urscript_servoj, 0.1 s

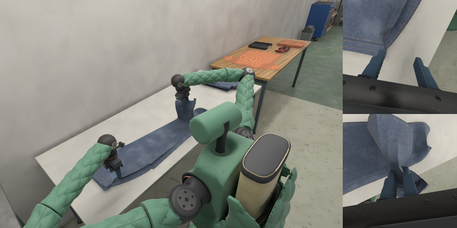R joints 131 65 -110 129 -79 116 -122, 547 -385 219, 0 -42 -91, 0 -91 42, 13. L joints 115 71 -98 140 107 -94 -21, 485 292 118, 0 1 -100, -100 0 0, 57. Torso joints 449. Base. Camera -236 599 955, 57 -60 -56, -74 -67 -5
servoj([2.2943, 1.1346, -1.9142, 2.2491, -1.3749, 2.0170, -2.1227]) # right
rq_move(224) # right
servoj([2.0106, 1.2379, -1.7121, 2.4386, 1.8600, -1.6415, -0.3702]) # left
rq_move(122) # left
set_torso([0.449])
set_base([0.000, 0.000, 0.0000])

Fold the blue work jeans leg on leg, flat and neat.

rq_move(231) # right
